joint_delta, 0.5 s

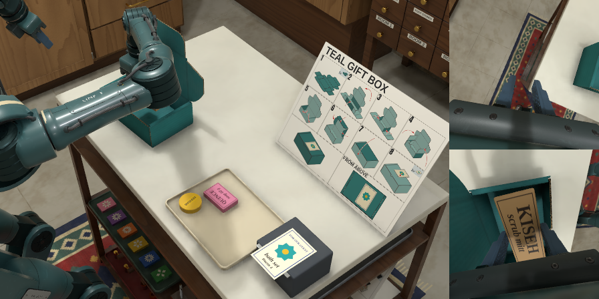R joints 98 19 -102 84 99 -82 150, 497 -57 113, -1 0 -100, -100 -5 1, 57. L joints 94 72 -91 136 69 -82 69, 404 268 155, 42 4 -90, 8 -100 -1, 30. Torso joints 354. Base. Camera -211 -1088 1108, 49 52 -70, 72 -70 -1

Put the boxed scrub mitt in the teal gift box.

R496450503453504503545489 L501501501500502500499500 T499 B500500500
